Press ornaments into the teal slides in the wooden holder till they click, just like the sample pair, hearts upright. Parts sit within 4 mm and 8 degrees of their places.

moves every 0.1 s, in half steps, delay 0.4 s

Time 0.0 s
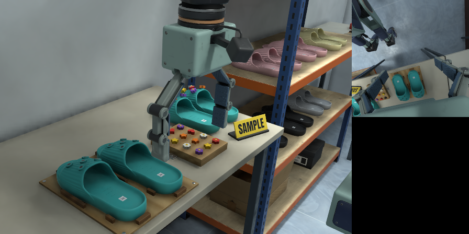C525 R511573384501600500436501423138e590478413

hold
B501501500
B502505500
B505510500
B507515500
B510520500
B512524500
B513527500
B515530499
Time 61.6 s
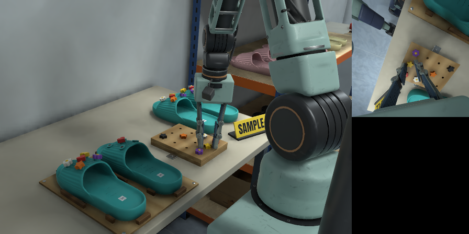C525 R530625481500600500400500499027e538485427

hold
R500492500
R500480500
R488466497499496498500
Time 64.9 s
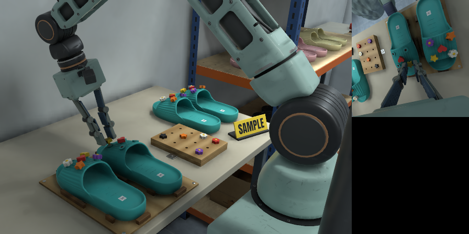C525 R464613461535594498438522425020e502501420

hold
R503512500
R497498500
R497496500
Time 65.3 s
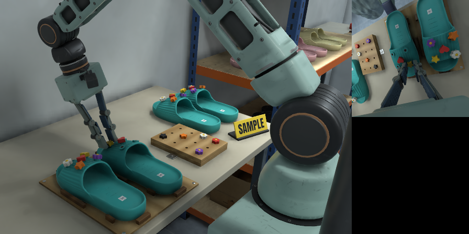C525 R464615461534594499438522425020e501502421

hold
hold
hold
R501500502
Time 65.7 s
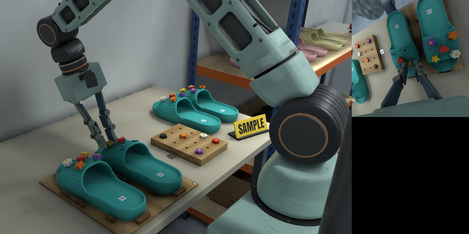C525 R464615462535594499438522425020e501502421

R503502500
R503502500
hold
hold
R500500500500500500510
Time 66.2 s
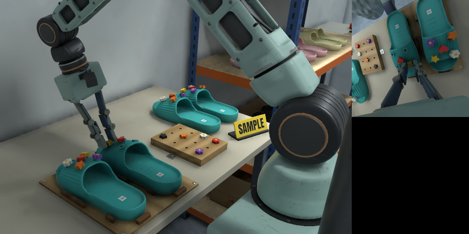C525 R464615462535594499438522425020e501502421

R500500500500500500506
hold
hold
R497494500
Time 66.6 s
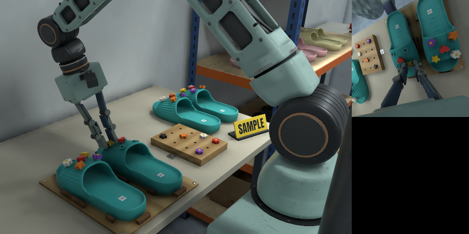C525 R464615462535594499438522425020e502502421

R493482500
R500468507
R518460517499498506500
R545464529500498510500
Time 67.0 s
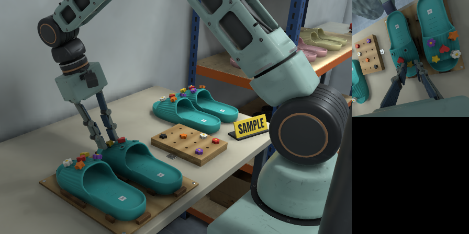C525 R464615462535594499438522425026e502502421

R571474541500498513500
R586488547500496513500
R593496547500496513500
R591502544500496513500
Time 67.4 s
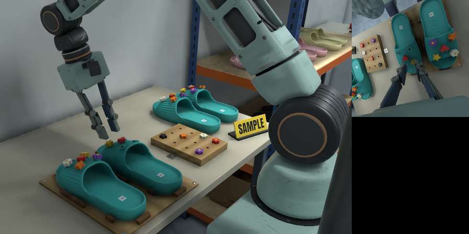C525 R466608464532595499438520424026e505499420

R592506545500496513500
R588510543501498512500
R592514545501498512500
R591516544500496513500
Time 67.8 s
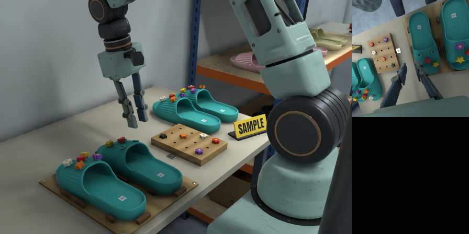C525 R485606474523597499438514422026e518490421

R588520543500496513500
R584524541501496512500
R582530538501498512500
R567534532502498509500
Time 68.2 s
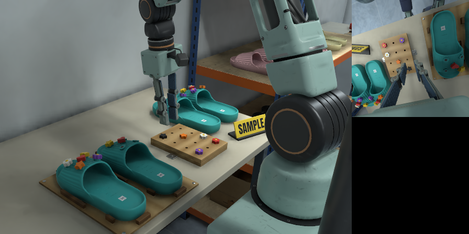C525 R505608484512599500439507421026e530486423

R546536521500498507500
R523528510501498504500
R509514506
R501502502
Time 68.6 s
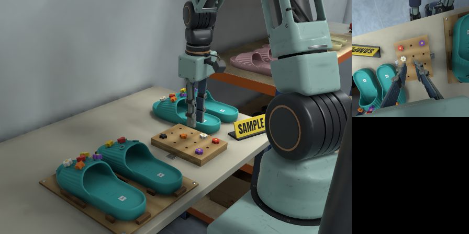C525 R523614493503600500440501420026e539486428

hold
hold
R499514498
R497526500
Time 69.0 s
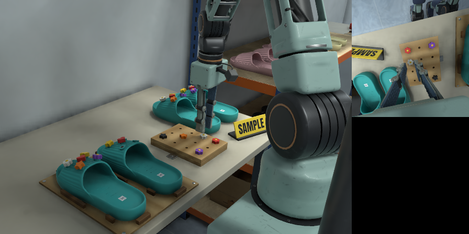C525 R528619495500600500441500419026e542487433

R498528501
R500522500
R500512500
R500504500
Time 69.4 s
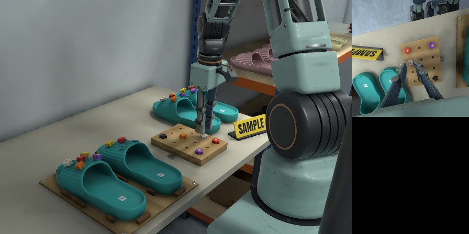C525 R528621495500600500441500419026e542488434

hold
hold
R500500500500500500474
hold
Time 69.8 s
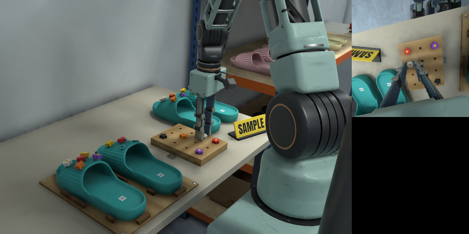C525 R528625495500600500441500419026e541490436

hold
hold
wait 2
R500496500
R500486500
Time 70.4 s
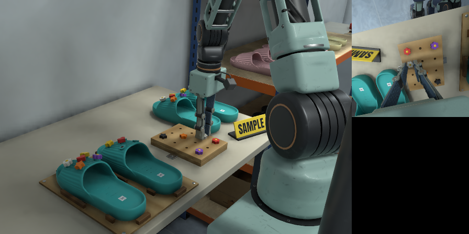C525 R528625495500600500441500419021e541490436

R496474498
R477464493494500499500
R452460486489500498500
R424462480485502496500
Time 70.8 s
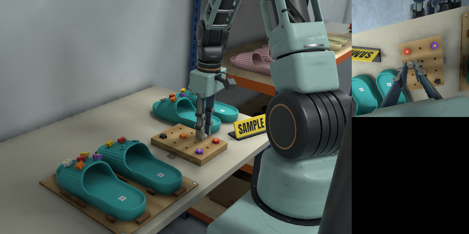C525 R528624495500600500441500419020e541490436

R409466473484502495500
R405472471484500495500
R404474470483500498500
R403476471483502498500
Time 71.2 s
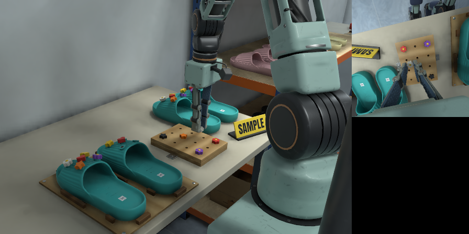C525 R523617494501600496441497419021e540488433

R401478469482502496500
R401480469482502496500
R404484470483500498500
R413490471486500498500
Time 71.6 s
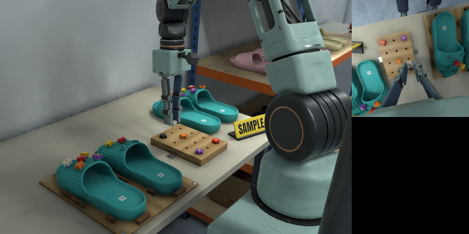C525 R502610487504599484440490420020e532491434

R427498473488502497500
R461504482
R487508492497500502500
hold
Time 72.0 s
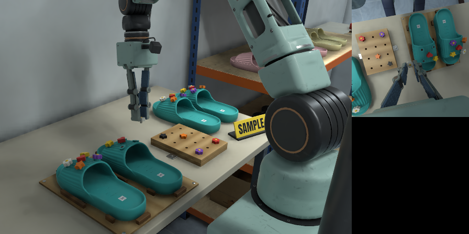C525 R481606480508596471439482423020e522498437

R503502500
hold
hold
R506516491
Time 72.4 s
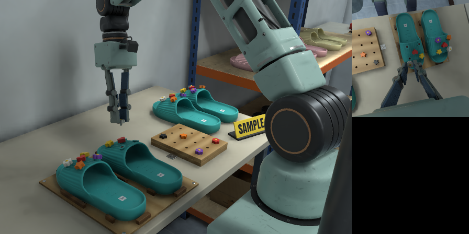C525 R471606476509594466438478424020e516503439

R509530483
R508530484
R504524489
R502520493
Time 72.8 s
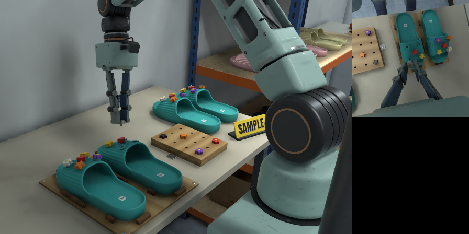C525 R471606476508594466439478424020e517502439

R501518494
R501524492
R502530489
R503528490
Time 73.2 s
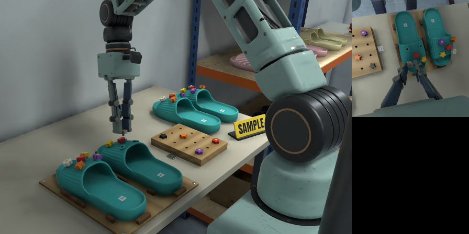C525 R473612473508594466439478424020e517502439

R503528490499502498500
hold
hold
R500512497
